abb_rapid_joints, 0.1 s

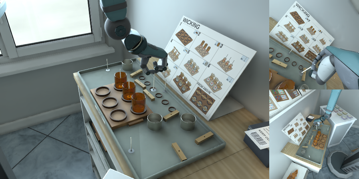R joints -8 62 109 -34 0, 593 94 184, 9 1 -100, 98 14 9, 0, tips 17 37 106, 20 51 107, 7 44 67. Torso joints 936. Camera 426 -598 627, 11 81 -58, 99 -13 0
MoveAbsJ [-8.4,62.1,109.1,-33.5,0.0], vmax, fine, tool0;
g_MoveTo 0.0;
Set_thumb [17.4,36.9,105.5];
Set_index [19.5,51.1,107.0];
Set_middle [6.7,43.8,66.6];
Set_torso [935.6];

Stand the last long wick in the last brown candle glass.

MoveAbsJ [-9.1,61.3,116.1,-39.4,-0.1], vmax, fine, tool0;
Set_thumb [18.3,37.8,105.1];
Set_index [20.0,49.8,106.4];
Set_middle [6.7,43.8,66.5];
